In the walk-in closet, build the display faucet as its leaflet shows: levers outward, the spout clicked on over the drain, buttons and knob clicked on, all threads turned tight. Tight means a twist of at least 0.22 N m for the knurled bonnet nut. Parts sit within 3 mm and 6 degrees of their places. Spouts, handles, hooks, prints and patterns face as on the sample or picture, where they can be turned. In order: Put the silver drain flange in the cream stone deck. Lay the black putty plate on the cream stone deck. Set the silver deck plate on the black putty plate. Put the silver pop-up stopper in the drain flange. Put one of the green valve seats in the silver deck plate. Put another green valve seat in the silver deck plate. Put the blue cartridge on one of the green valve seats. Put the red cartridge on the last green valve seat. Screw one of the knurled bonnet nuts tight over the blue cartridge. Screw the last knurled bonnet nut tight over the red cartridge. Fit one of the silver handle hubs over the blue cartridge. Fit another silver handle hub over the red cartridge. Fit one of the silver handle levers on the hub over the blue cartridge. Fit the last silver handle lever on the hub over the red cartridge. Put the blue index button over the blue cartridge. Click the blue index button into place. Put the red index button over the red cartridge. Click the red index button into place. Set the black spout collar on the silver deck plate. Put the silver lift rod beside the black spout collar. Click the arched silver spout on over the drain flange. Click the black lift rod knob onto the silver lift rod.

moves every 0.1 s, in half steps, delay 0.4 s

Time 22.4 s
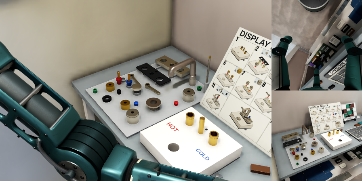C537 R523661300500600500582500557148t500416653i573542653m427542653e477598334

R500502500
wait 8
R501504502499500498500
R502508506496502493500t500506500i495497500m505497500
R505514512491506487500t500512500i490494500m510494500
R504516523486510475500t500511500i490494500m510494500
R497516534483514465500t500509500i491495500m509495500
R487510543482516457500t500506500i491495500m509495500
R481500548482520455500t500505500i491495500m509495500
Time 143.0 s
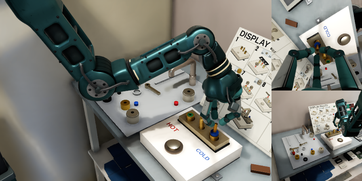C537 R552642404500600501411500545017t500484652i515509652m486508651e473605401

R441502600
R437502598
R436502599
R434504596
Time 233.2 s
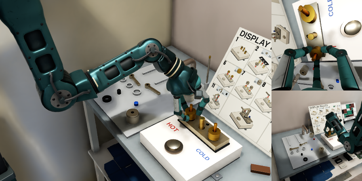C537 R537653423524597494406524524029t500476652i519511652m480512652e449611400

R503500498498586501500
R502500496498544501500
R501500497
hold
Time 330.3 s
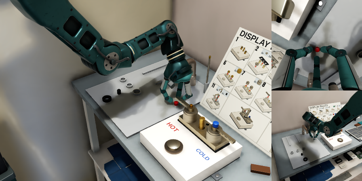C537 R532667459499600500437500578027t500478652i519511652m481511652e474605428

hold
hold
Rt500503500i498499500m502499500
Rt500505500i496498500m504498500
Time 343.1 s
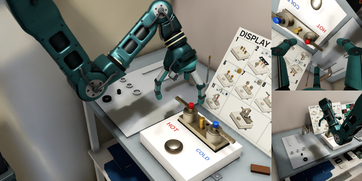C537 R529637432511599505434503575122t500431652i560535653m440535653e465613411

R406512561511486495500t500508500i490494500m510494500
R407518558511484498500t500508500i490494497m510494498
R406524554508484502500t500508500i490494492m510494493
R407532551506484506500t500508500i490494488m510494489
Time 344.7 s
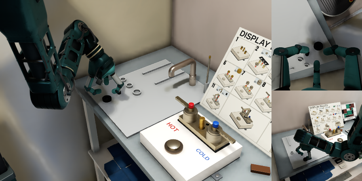C537 R468665469504599510412499547042t500467642i525514636m477513635e441618406

Rt500499500m495503502
hold
Rt500499500
hold
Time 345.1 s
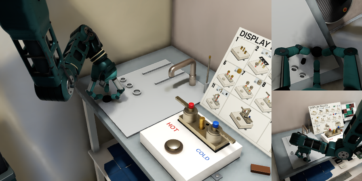C537 R468671470500600500411500546031t500473636i519511633m481511633e442617412

hold
R500512500
R501524502
R499528503
R499524503
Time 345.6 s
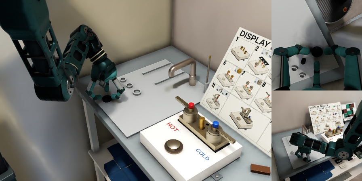C537 R468671470500600500411500546041t500471636i525514636m475515636e442617412

R500516500
R500508500
hold
Rt500504501i498499501m502499501
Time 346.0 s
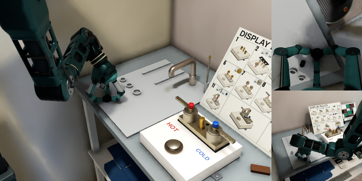C537 R468674470500600500411500546042t500471636i525514636m475515636e442617413

Rt500506501i496498501m504498501
hold
Rt500504500i496498500m504498500
Ri496497500m504497500
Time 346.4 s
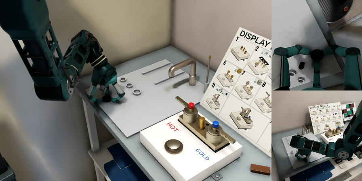C537 R468676470500600500411500546041t500471636i525514636m475515636e442617413

Rt500498500i499500500m502499500
Rt500500499i497498498m503498498
Rt500503497i493496496m507496496
Rt500506496i490494494m509495494
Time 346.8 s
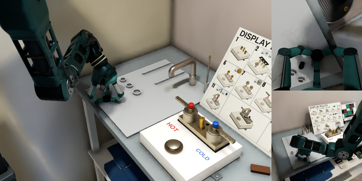C537 R468676470500600500411500546032t500477637i521512636m478512637e442617413

Ri491495495
hold
Rm508496496
hold
R500500500
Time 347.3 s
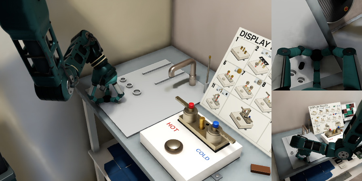C537 R468676470500600500411500546029t500477635i520511636m480511635e442617413

R502480499504500499500
R503456498508500497500
R513430494513500494500
R524416489516500492500
R542412480514500493500
R559420473507500496500
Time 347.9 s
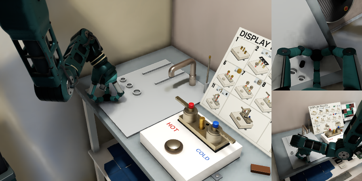C537 R468673470500600502411499546029t500477635i520511636m480511635e442617412

R575432468501500494500
R583446463497500495500
R586458456495500496500
R591466453495500496500
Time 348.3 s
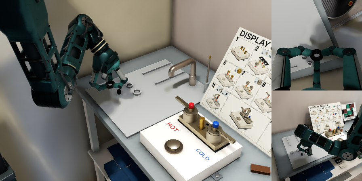C537 R474656467505599511411499545029t500477635i520511636m480511635e442618407

R590476448493500497500
R590482444493500500500
R589488439491500501500
R588492438491500504500
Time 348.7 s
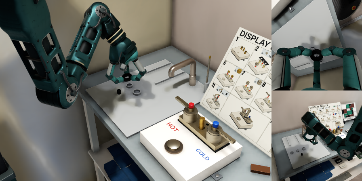C537 R491645459507599510411502545029t500477635i520511636m480511635e445618407

R587496436492502505500
R585498433493502507500
R583500429493500507500
R581504426494500506500
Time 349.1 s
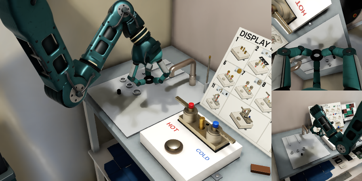C537 R509641447506600505411503545029t500477635i520511636m480511635e451617409

R577508424
R573512421498500501500
R563520425
R555530431
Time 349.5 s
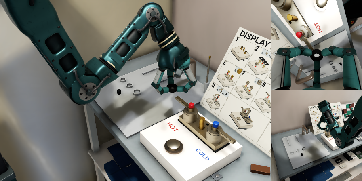C537 R526640433500600500411500545029t500477635i520511636m480511635e460615409

R536538453
R520538475
R507526493
R502512499
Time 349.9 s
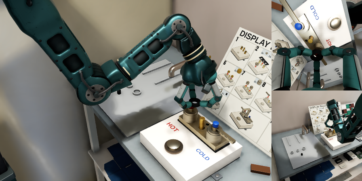C537 R541643417498600499411499545029t500477635i520511636m480511635e468613406

hold
hold
hold
hold
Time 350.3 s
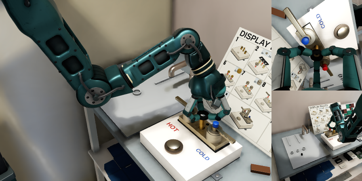C537 R545649412499600499411499545029t500477635i520511636m480511635e469613403

R500506500
R500508500
R500510500
R500512500
R500512500
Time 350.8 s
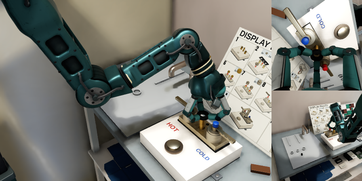C537 R545649412499600499411500545029t500477635i520511636m480511635e469613403

R500512500
R500512500
R498510501t500505498i491494494m507496497
hold
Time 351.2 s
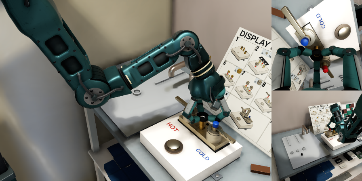C537 R545651412499600499411500545029t500477635i520511636m480511635e469613403

hold
hold
Rt500502498i496497497m504498498
Rt500500499i499500500m501500500
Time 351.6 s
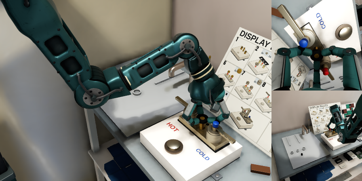C537 R544652412499600499411500545029t500477635i520511636m480511635e468613403

Rt500499500i501500500m499500500
Rt500498500i501501500m499501500
Rt500498500i502501499m498501499
Rt500498500
Ri502501500
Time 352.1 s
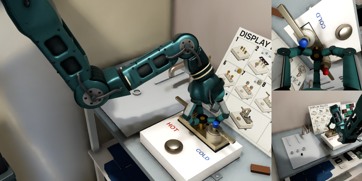C537 R544652412499600499411500545030t500477635i520511636m480512636e468614403

Rt500499501m499501501
Rt500499501i501501501
hold
hold
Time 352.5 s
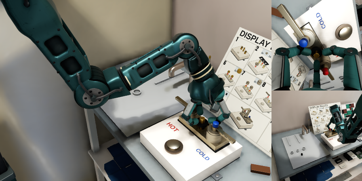C537 R544652412499600499411500545034t500474635i522513635m478513635e468614403

hold
R500478500
R501452502t500503500i498499500m502499500
R505426508500492500500t500505500i493496500m507496500
R508418519500482500500t500505500i492495500m504498500
R517420541500474500500t500504500i496498500m504498500
R524432563501470502500t500503500i496498500m504498500
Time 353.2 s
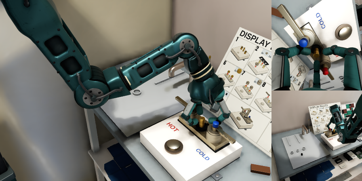C537 R544651412499600499411500545037t500473636i523513636m477513636e468613403

R533448584501466502500t500503500
R535460597500464500500t500503500
R534474604500462500500t500500499i498499499m502499499
R531484606502462499500t500503498i495497497m505497497
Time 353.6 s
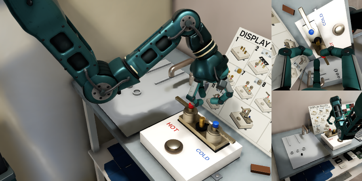C537 R546635416500600499407500536025t500479636i517510636m482511636e475611406

R529492607503462501500t500500499i499500500m501500500
R528496608502464499500t500503499i497498498m503498498
R524500611502466499500t500501502i503502502m498501502
R521508608503466498500
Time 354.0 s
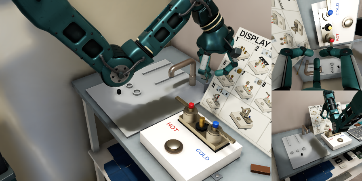C537 R553626435499600498401500511018t500482636i514508636m485509636e484604415

R518520601503468498500
R515532588502474499500
R508542559502482499500
R505544530502488499500
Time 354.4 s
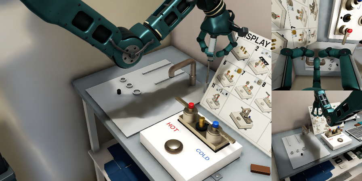C537 R558624457499600499401499485013t500484635i512507635m488507635e490596425

R501532509
hold
R501504497
hold
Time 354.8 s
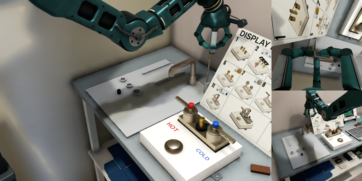C537 R561629475500600499406499467017t500484637i515509637m486508637e493589433

hold
hold
R500514500
R500526500
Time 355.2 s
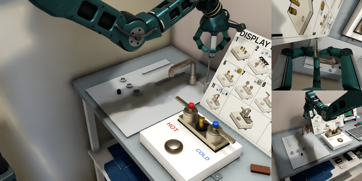C537 R561633476500600500407500464017t500484637i515509637m486508637e492590433

R500536500
R500536500
R500534500
R500528500
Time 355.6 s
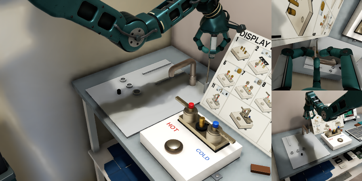C537 R561634476500600500406500465017t500484637i515509637m486508637e492590432

R500518500
hold
hold
Rt500503500i497499500m503498500
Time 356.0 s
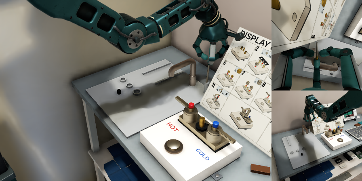C537 R561641476500600500406500465017t500484637i515509637m486508637e491591432

Rt500506500i496497500m505497500
hold
Rt500505500i495497500m505497500
Rt500505500i495497500m505497500
Rt500505500m505497500
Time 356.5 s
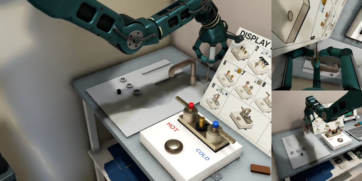C537 R561642476500600500406500465016t500484637i515508637m486508637e491591432

R500502500501500502500t500502498i496498497m504498497
Rt500507493i490494490m510494490
Rt500512489i483490484m516491483
Rt500513489i483490484m517490483
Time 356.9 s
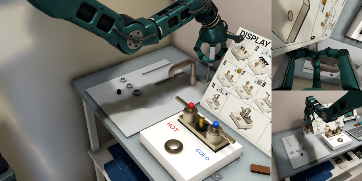C537 R561642476500600500406500465003t500491637i510506637m492505637e491591432

Rt500512490
hold
hold
R501476502
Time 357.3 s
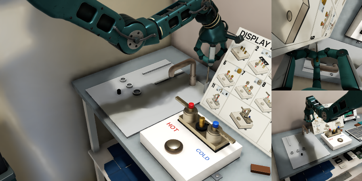C537 R561642476499600500406500465001t500492636i509505636m493504636e491591432

R501450502
R500418500
R498404494500504500500
R491400479500510500500
R482414457498514501500
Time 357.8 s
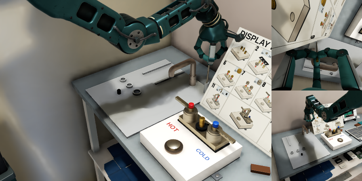C537 R561639476499600500406500465001t500492636i509505636m493504636e492591432

R474432431498516501500
R469452408498518501500
R471476393498520501500
R476490387498522501500
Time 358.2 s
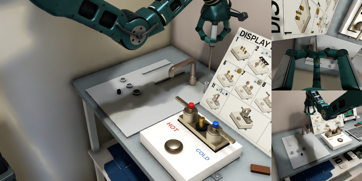C537 R560620474500600501405500469001t500492636i509505636m493504636e493588433

R485502386498526501500
R489510385498528504500
R494518385498528504500
R493524387498528501500
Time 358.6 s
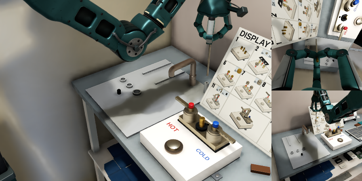C537 R554611455500600500402500481001t500492636i509505636m493504636e492594426

R488538398497526499500
R484550413498522501500
R487556444498514501500
R493550471498508501500
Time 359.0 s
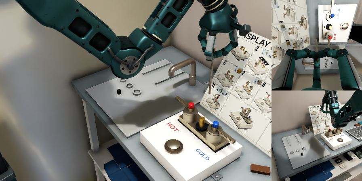C537 R552613432499600500400499500001t500492636i509505636m493504636e490600415

R497534492497504499500
hold
hold
hold
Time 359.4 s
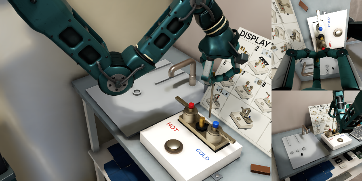C537 R550622416499600500401499514001t500492636i509505636m493504636e484606406

hold
hold
R500506500502500503500
R499510498503500505500
R501508497503500505500
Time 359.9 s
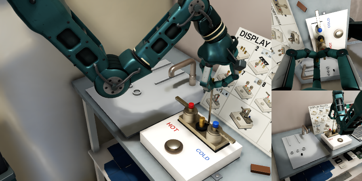C537 R550625416499600499401500515001t500492636i509505636m493504636e481607406

hold
hold
hold
hold
